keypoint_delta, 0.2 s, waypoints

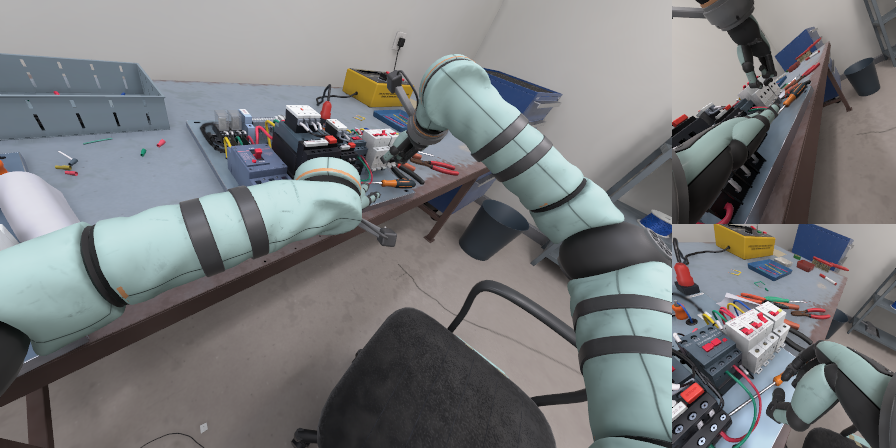R 165 224 472, -40 90 17, 71 18 68, 5, tips 14 27 91, 15 52 92, 6 37 62. L 105 299 350, 25 94 23, -21 28 -94, 25, tips 47 -87 63, 22 -121 81, 3 -129 86. Base. Head -28 15. Camera 315, 16 65 74, 97 -24 0

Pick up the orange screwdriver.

R532483532536517460523511480t500500500i500500500m500500500 L500500502500500497500501497t501500500i500500500m500500500 B500500500 E500501
